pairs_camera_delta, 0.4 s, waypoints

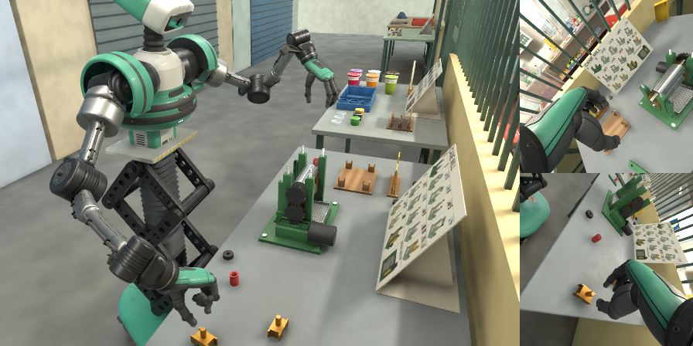R -124 293 810, 23 93 27, 59 -36 73, 14, tips 15 26 124, 15 67 125, 6 44 75, -10 40 66, -21 39 59. L 199 -242 1321, 0 90 43, -76 -28 59, 62, tips 15 -8 124, 21 -85 126, 4 -86 125, -13 -86 121, -27 -88 109. Base. Camera 706, -1 -90 -44

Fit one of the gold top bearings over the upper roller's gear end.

R: position x=+2 y=+42 z=+19 rotation rx=-0.3 ry=-0.2 rz=-0.8 grip=+1 thumb thumb_x=+0 thumb_y=+0 thumb_z=+0 index index_x=+0 index_y=+0 index_z=+0 middle middle_x=+0 middle_y=+0 middle_z=+0 little little_x=+0 little_y=+0 little_z=-1 | L: position x=+0 y=+0 z=+0 grip=-1 thumb thumb_x=+0 thumb_y=+0 thumb_z=+0 index index_x=+0 index_y=+0 index_z=+0 middle middle_x=+0 middle_y=+0 middle_z=+0 ring ring_x=+0 ring_y=+0 ring_z=+0 little little_x=+0 little_y=+1 little_z=+0
